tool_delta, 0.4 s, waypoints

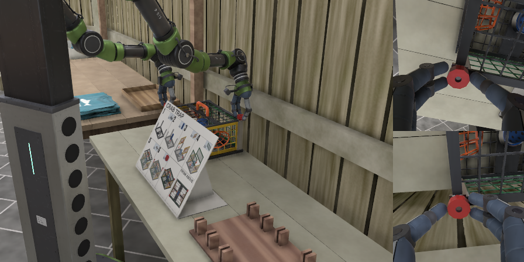R 187 631 1706, -2 100 3, -48 -4 88, 29, tips 0 -24 145, 12 22 147, -12 22 147. L -136 630 1862, -2 100 2, 55 3 -83, 28, tips 0 24 144, 12 -22 147, -12 -21 146. Base. Camera 1582, 0 38 92, 100 0 0

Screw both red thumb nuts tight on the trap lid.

R501499499501504379503t500499501i500502500m500503500 L499500499500498399503t500501500i500497499m500497500 B500500500
